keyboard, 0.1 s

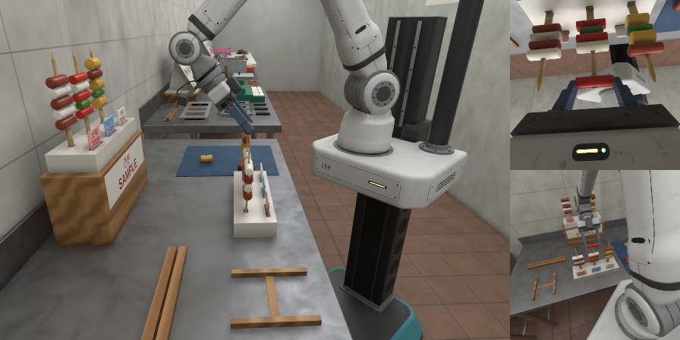R -15 222 807, 62 78 4, -6 0 100, 61. Base. Camera 451, 1 39 92, 100 -1 0

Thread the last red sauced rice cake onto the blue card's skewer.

> a1 f7 x8
